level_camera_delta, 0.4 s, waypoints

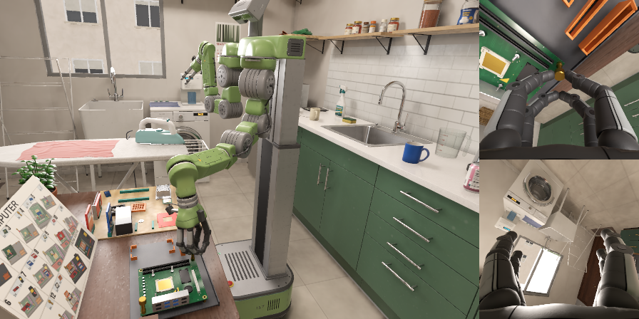R -297 126 1899, -44 62 65, -55 39 -74, 126, tips 18 -74 147, 18 74 147, -18 74 147, -18 -74 147. L -107 558 728, 17 98 -8, 50 -2 86, 13, tips 19 15 146, 18 -14 146, -18 -6 143, -18 6 143. Base. Camera 1381, 1 34 94, 100 -4 0

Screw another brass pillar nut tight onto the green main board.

R500500500t500500500i500500500m500500500r500500500 L487500492501613500487t500492497i500512496m500504499r500496499 B500500500
